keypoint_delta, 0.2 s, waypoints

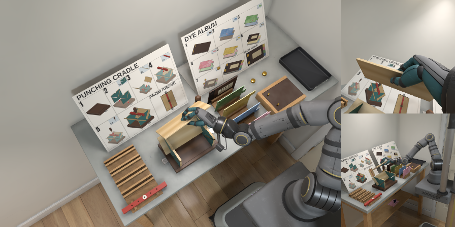R 20 951 439, -84 54 10, -38 -71 60, 2, tips 13 30 105, 17 43 106, 3 45 105. Base. Camera 1155, -3 90 44, 100 3 0

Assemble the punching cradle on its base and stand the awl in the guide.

R501499499498497502501504497t504517494i500494497m500498499 B449499499
